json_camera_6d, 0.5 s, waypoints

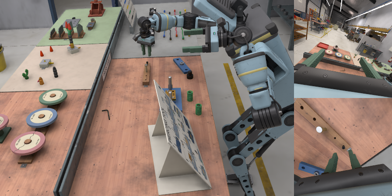R -1 -291 2126, 7 84 54, -81 -26 52, 35. L 152 -221 1252, -98 3 20, 13 -67 73, 110. Base. Camera 1013, -7 -84 -54
{"right": {"position": [-0.001, -0.291, 2.126], "rotation": [-0.579, 0.473, -0.664, -0.812, -0.261, 0.522], "gripper": 0.035}, "left": {"position": [0.152, -0.221, 1.252], "rotation": [-0.158, -0.740, -0.653, 0.133, -0.672, 0.729], "gripper": 0.110}, "base": [0.000, 0.000, 0.000]}

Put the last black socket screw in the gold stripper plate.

{"right": {"position": [-0.001, -0.267, 2.142], "rotation": [-0.570, 0.475, -0.670, -0.819, -0.260, 0.512], "gripper": 0.035}, "left": {"position": [0.152, -0.221, 1.252], "rotation": [-0.158, -0.741, -0.653, 0.133, -0.671, 0.729], "gripper": 0.110}, "base": [0.000, -0.001, 0.000]}
